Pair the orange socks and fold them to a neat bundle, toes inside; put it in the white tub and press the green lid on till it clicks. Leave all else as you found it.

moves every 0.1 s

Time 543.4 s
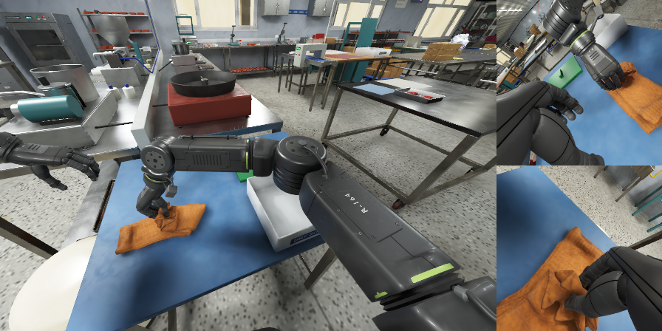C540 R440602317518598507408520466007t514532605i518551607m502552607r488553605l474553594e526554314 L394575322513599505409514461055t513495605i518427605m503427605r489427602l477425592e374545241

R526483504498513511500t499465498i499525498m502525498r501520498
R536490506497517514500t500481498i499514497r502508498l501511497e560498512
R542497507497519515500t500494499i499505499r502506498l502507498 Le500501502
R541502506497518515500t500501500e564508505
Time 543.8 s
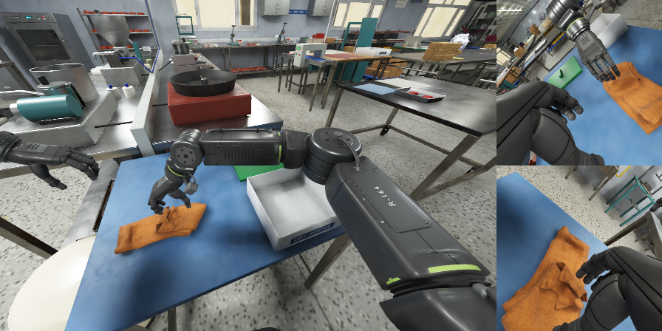C540 R450597320504600503401504484063t513500604i518576605m504577605r489573603l475576591e545551318 L394574322513599505409514461055t513495605i518427605m503427605r489427602l477425592e374545241

R536509505497514513500e553515501
R529519504497510509500r500501500e539519498
R520524503498506505500
R512524502
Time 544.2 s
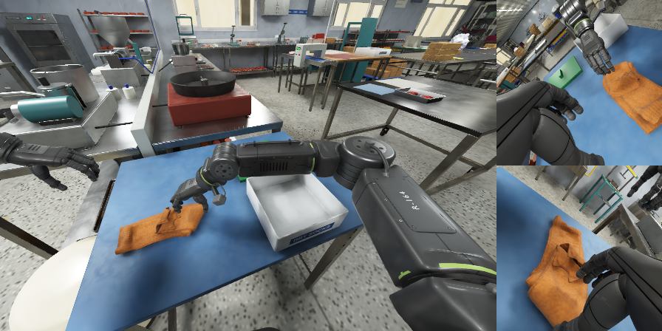C540 R460603321491600500400491498062t513502604i517577605m504577605r490577602l477578591e561557318 L394575322513599505409514461055t513495605i518427605m503427605r489427602l477425592e374546241

R506516500
hold
R502502499
hold
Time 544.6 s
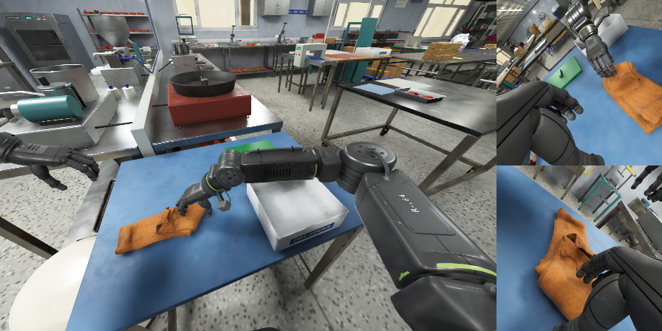C540 R461608322491600500400491499062t513502604i517577605m504577605r490577602l477578591e563560318 L394575322513599505409514461055t513495605i518427605m503427605r489427602l477425592e374546241

hold
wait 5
R500505500501500500500t500505500i500495500m500495500r500495500l500496501
R500510500
R501513500t500505500i500495500m500495500r500495500l500496501
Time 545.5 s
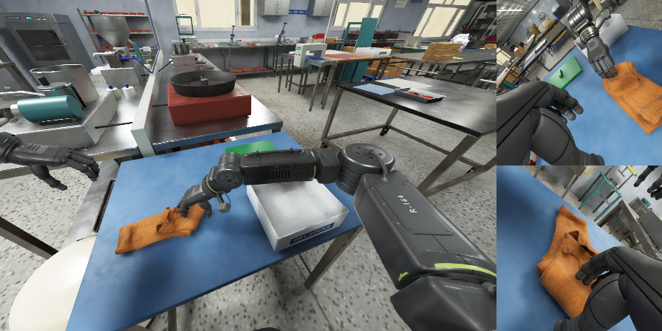C540 R461610322491600500400491499054t513506604i517572605m504573605r490573602l477574592e562561318 L394575322513599505409514461055t513495605i518427605m503427605r489427602l477425592e374546241

R501512500t500505500i500495500m500495500r500495500l500494500
Rt500504500i500495500m500495500r500495500
R500504499t500504500i500495500r500495500l500495500
Rt500504500i500495500m500495500r500495500l500495500
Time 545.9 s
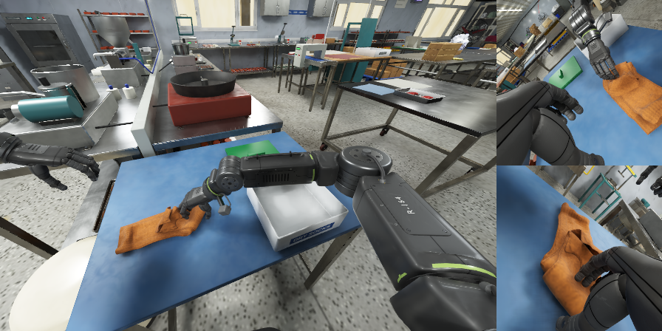C540 R461612322490600501400490499047t513510604i517569605m504570605r490567602l477568592e562562318 L394575322513599505409514461055t513495605i518427605m503427605r489427602l477425592e374546241

R500503500t500504500i500495500m500495500r500495500l500495500
R500503500t500504500i500495500r500495500l500495500
R499503500t500504500i500495500m500495500r500495500l500495500
Rt500504500i500495500r500495500l500495500
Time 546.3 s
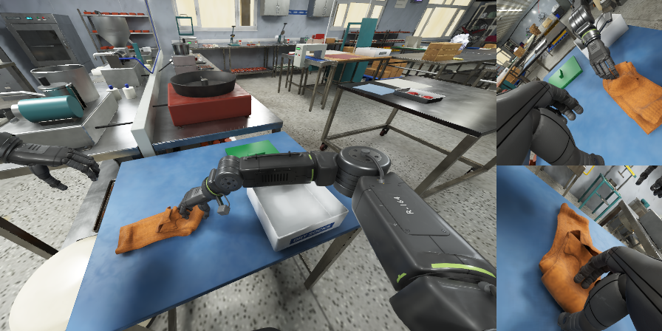C540 R460611322490599501401490499040t513514605i517566605m504567605r490561602l477562592e562562318 L394575322513599505409514461055t513495605i518427605m503427605r489427602l477425592e374546241

R500503499t500504500i500495500m499496501r500495500l500495500
R500503499t500504500i500495500m499496501r500495500l500495500
Rt500504500i500495500m500496500r500495500l500495500
R500504500t500504500i500495500m500495500r500495500l500495500
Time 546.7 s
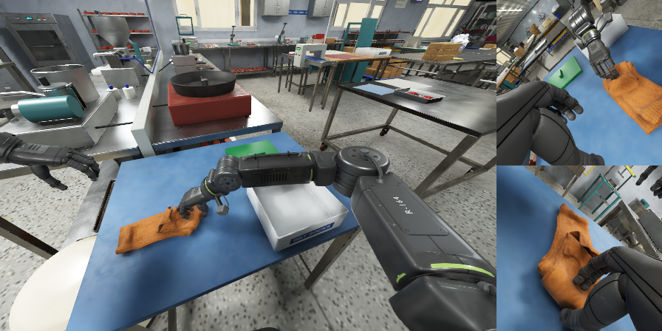C540 R460611322490599501401490499032t513519605i517564605m504564605r490555602l477556592e561562318 L394575322513599505409514461055t513495605i518427605m503427605r489427602l477425592e374546241

R500504500t500504500i500495500m500495500r500495500l500495500
R500504500t500504500i500495500r500495500l500495500
R500504500t500505500i500494500m500496500r500495500l500495500
R500504500t500505500m500496500r500495500l500495500
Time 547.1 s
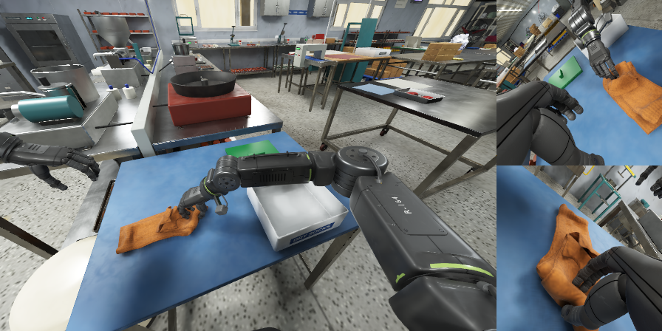C540 R459611322490599501401490499025t513523605i517560606m504561605r490549602l476549592e560562318 L394575322513599505409514461055t513495605i518427605m503427605r489427602l477425592e374546242

R500504499t500505500i500494500m500496501r500495500l500495500
R500504499t500505500i500493500m500496501r500495500l500495500
R500504499t500506499m500495500r500495500l501494500
Rt500506500m500495500r500494500l501494500
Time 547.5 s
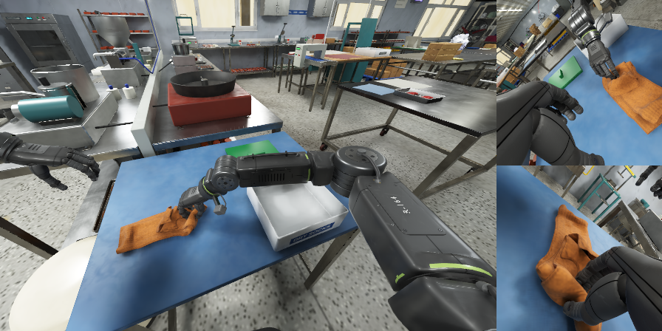C540 R458611322490599501401490499017t513528605i517557606m504557605r490544603l477543592e560562318 L394575322513599505409514461055t513495605i518427605m503427605r489427602l477425592e374546241

R502503500t500506500i500498499m500495500r500494500
R505492501500498497500t500505500m500495500
R508480502500496495500t500507499m500495500
R510467502500494493500t500508500m500495500r500498499
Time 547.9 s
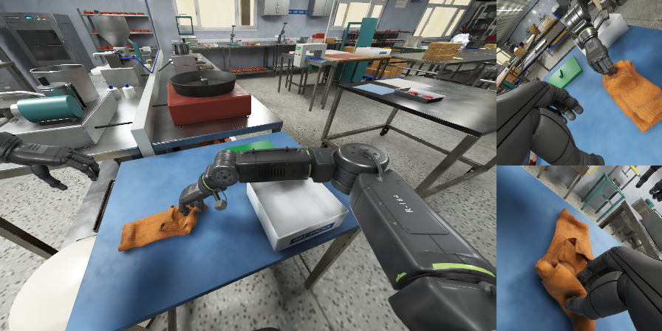C540 R460607323494600500400494496009t513532605i517556605m504552606r489539603l477540592e560561318 L394575322513599505409514461055t513495605i518427605m503427605r489427602l477425592e374546241

R512460502500493493500m500495500e499474501 Le500501501
R515456503500492495500t500508499m500494500 Le501496501
R519457505500491497500m500493499
R520461505500492498500m500492499
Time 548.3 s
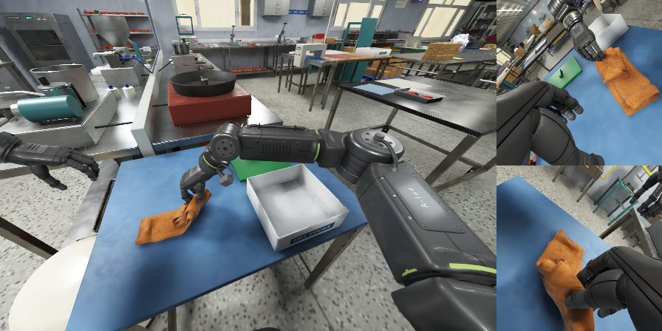C540 R465592324499600500401499486006t513534606i517556605m503549607r489539602l477540592e561552318 L394575322513599505409514461055t513495605i518427605m503427605r489427602l477425592e374545241

R519468504500493499500t500508498m500496498r500503500l499502500
R513480503t501521493i500492498m500493496r500506500l500507500
R506491501500498500500t503534484i500485495m501490494
R502497500t505541477i500481493m501486493
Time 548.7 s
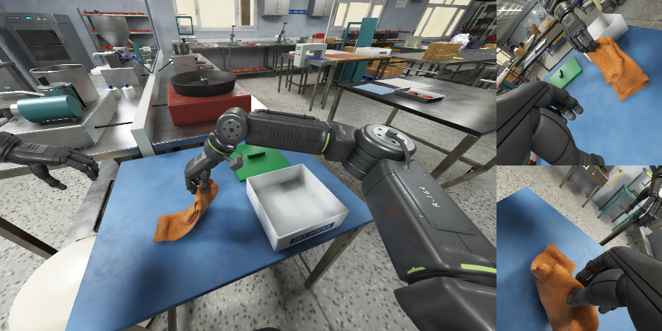C540 R469586325500600500402500481003t513537605i518554605m503551607r489544602l477546592e564550318 L394575322513599505409514461055t513495605i518427605m503427605r489427602l477425592e374545241

Rt506539477
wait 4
R502500499
hold
hold
hold
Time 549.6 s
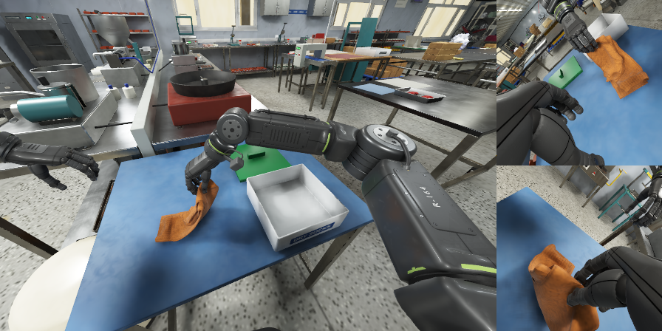C540 R469586325500600500402500481002t513537605i519554605m503551607r489545603l477547592e564550318 L394575322513599505409514461055t513495605i518427605m503427605r489427602l477425592e374545241

R490503495500497499500
R477507490501493498500e474498503
R463512484501490496500
R456515480502489496500
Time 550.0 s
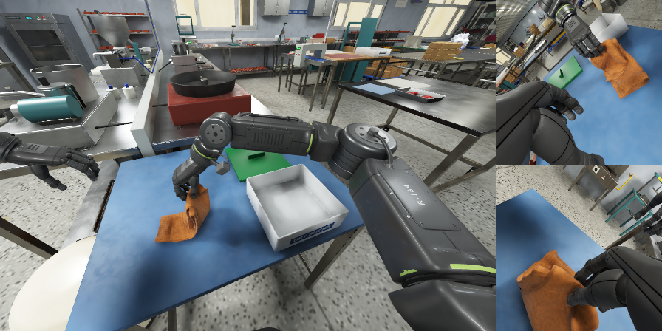C540 R460589322503600501404503473002t513538605i519554605m503551607r489545603l477547592e556550318 L394575322513599505409514461055t513495605i518427605m503427605r489427602l477425592e374545241

R456521479502491495500
R459525480502494495500
R466528484502497496500
R472529487502499496500
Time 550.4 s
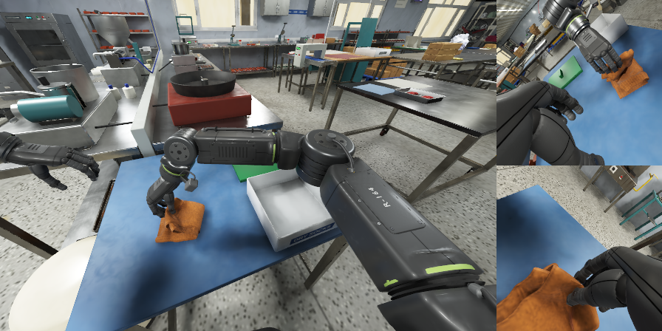C540 R446598316509600503406510466002t514538605i519554605m503551607r489545603l477547592e539552318 L394575322513599505409514461055t513495605i518427605m503427605r489427602l477425592e374545241

R479527490502500497500
R484524492502500497500e477507495
R491515495e485504497
Re492500497
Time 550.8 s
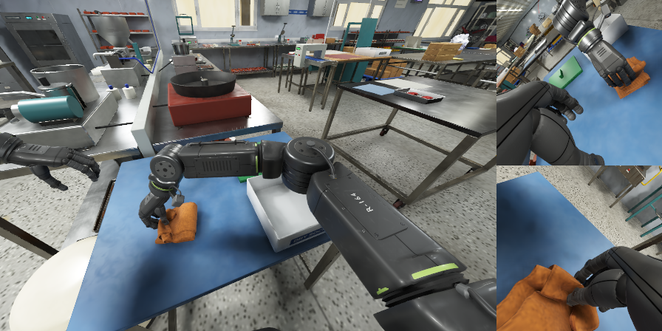C540 R441606313513599505407514466002t513538605i519554605m503551607r489545603l477547592e531556316 L394575322513599505409514461055t513495605i518427605m503427605r489427602l477425592e374545241

hold
hold
hold
hold
hold
hold
R501500499
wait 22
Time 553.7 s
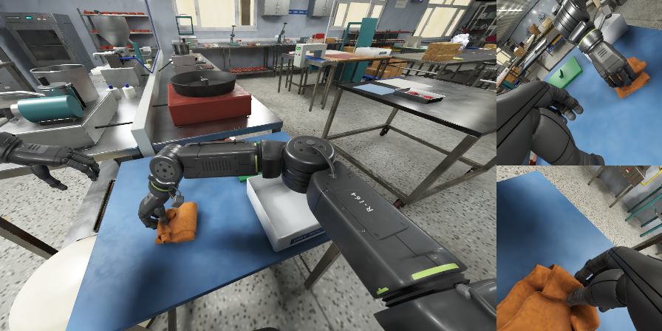C540 R441606313513599505407514466002t513538605i519554605m503551607r489545603l477547592e530555316 L394575322513599505409514461055t513495605i518427605m503427605r489427602l477425592e374545241

R499487499500503500500
R497476498500507500500t503528486i498490497m500492496r500506501l498506501
R498472498501514501500t499497501i498511503m500513501r500522503l495521501
R501477499501521502500t499460500i499527501m500530500r499534502l499536496
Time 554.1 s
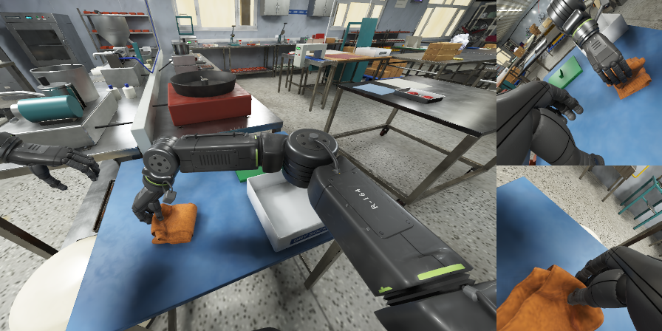C540 R440599313513599504404513477008t513538605i518559607m503558608r489558605l474559594e530551315 L394575322513599505409514461055t513495605i518427605m503427605r489427602l477425592e374545241

R505484501501529504500t500451498i499532499m501534498r501534499
R509488502502535504500t500455496i500524497m501526497r501523497l502518495e515473500
R511491502502541505500t500478495i500513497m500513497r501513497l502509495e513469498
R512494502502545505500t500492498i500504499m500505499r500507498e507468495
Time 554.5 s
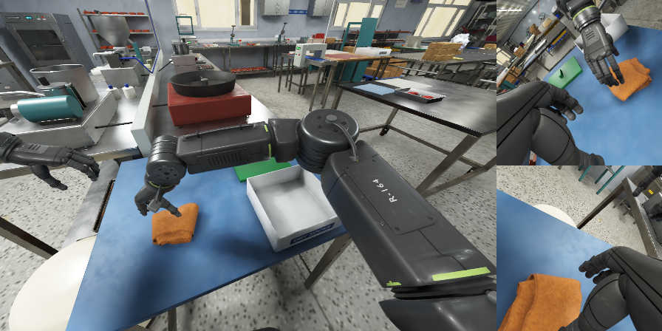C540 R442595314509600502403508521081t513490603i518589604m503589605r489588603l476585588e535542316 L394575322513599505409514461055t513495605i518427605m503427605r489427602l477425592e374545241

R511498502502547506500e501475494
R511502502502548505500
R509506502502545505500t500501500
R508509502502541505500
